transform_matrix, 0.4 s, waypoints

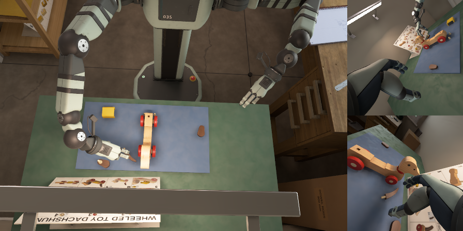R 615 -216 102, -13 9 -99, 40 92 3, 69, tips 13 -1 105, 20 80 105, 5 80 105, -8 34 55. L 420 284 187, 26 -23 -94, -72 60 -35, 62, tips 13 -2 105, 20 -77 105, 5 -76 105, -8 -34 55. Base. Camera 795 -55 1065, -32 6 -95, -1 100 6
right matrix: -0.908 0.397 -0.131 0.615 0.389 0.917 0.085 -0.216 0.154 0.026 -0.988 0.102; gripper: 0.069; thumb: 0.013 -0.001 0.105; index: 0.020 0.080 0.105; middle: 0.005 0.080 0.105; ring: -0.008 0.034 0.055
left matrix: -0.642 -0.722 0.258 0.420 -0.766 0.600 -0.230 0.284 0.011 -0.346 -0.938 0.187; gripper: 0.062; thumb: 0.013 -0.002 0.105; index: 0.020 -0.077 0.105; middle: 0.005 -0.076 0.105; ring: -0.008 -0.034 0.055
base: 0.000 0.000 0.000

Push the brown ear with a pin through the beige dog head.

right matrix: -0.977 0.213 0.005 0.614 0.213 0.977 0.004 -0.223 -0.004 0.005 -1.000 0.099; thumb: 0.013 -0.001 0.104
left matrix: -0.642 -0.722 0.258 0.420 -0.766 0.600 -0.231 0.284 0.012 -0.346 -0.938 0.187
